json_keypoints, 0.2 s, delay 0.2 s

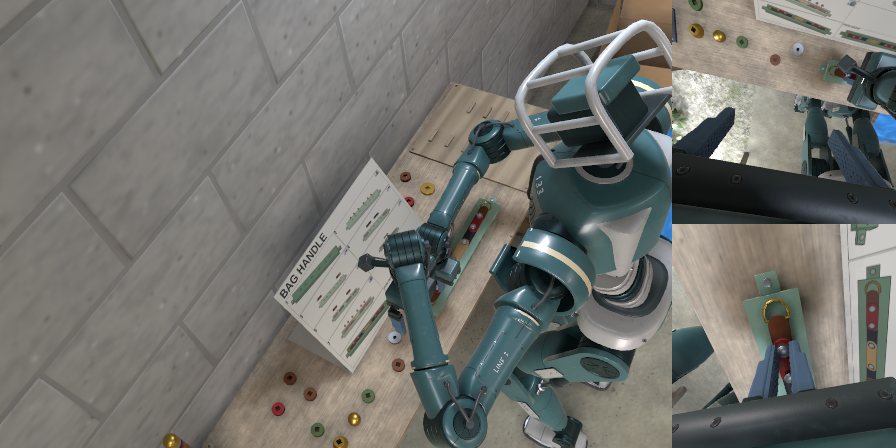R 315 167 29, 0 1 -100, 100 1 0, 14. L 250 344 293, 0 0 -100, 0 -100 0, 110. Base. Camera -143 828 1493, 44 -39 -81, -83 -53 -19
{"right": {"points": [315.0, 165.9, 148.8, 298.3, 166.6, 28.7, 332.0, 166.8, 28.8]}, "left": {"points": [249.6, 343.7, 413.1, 249.8, 278.7, 293.1, 249.6, 408.7, 293.1]}, "base": [0.0, 0.0, 0.000]}

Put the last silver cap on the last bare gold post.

{"right": {"points": [316.1, 165.3, 147.7, 293.8, 165.6, 27.8, 337.5, 165.9, 27.6]}, "left": {"points": [249.7, 343.7, 413.0, 249.9, 278.7, 293.1, 249.7, 408.7, 293.0]}, "base": [-0.1, 0.0, 0.000]}
